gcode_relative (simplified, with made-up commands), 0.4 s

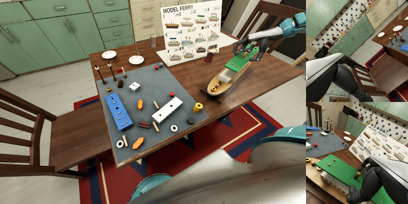R 437 -607 145, -8 25 -97, 96 28 -1, 33, tips 17 15 109, 17 80 109, 6 45 63. L 417 380 400, 0 0 -100, -100 0 0, 96, tips 15 12 123, 21 -106 124, 4 -106 125. Base. Head -26 54. Camera 203 -31 439, 52 -25 -81, -43 -90 0

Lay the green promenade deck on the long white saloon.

T1 G91 G1 X0.5 Y0.2 Z-39.7 A0.0 B0.1 C-0.5 S17.3
